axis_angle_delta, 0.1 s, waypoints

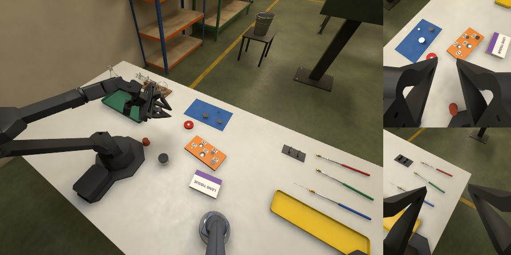R 302 -516 223, 69 25 -69, 45 -89 13, 66. L 248 316 193, 38 -56 -73, -88 -47 -10, 30. Camera -94 35 661, 54 28 -79, 47 -89 0

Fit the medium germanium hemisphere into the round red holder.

left position: -0.4 -4.4 -1.4; rotation: 0.16 0.04 -0.99 5.7
